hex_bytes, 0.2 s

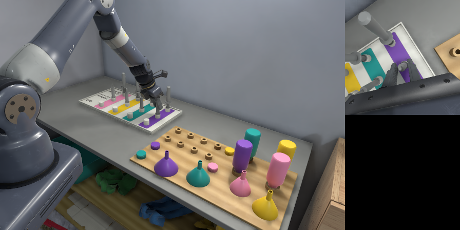R -46 489 997, 33 90 27, 64 0 -77, 26. Base. Camera 1326, 2 47 88, 100 -4 0

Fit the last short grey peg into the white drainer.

800800800800800800ACE800800800
